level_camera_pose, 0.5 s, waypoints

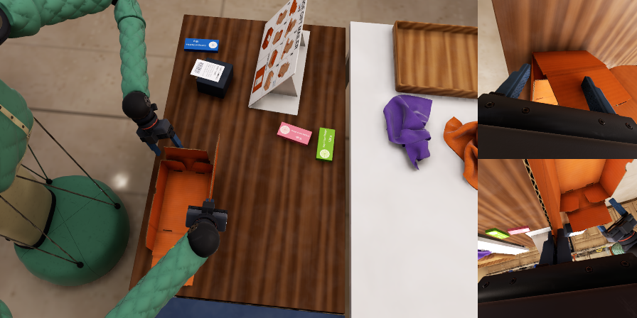R -82 1256 431, 2 70 71, -99 -7 11, 2. L -235 1374 665, 40 85 -34, 89 -45 -8, 86. Base. Camera 1480, 0 91 42, 100 0 0
R479814358502570571401493511002 L441844416540585466589455492086 B500500500

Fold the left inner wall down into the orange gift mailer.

R479814358503570571401493511000 L440844411549584478587451503086
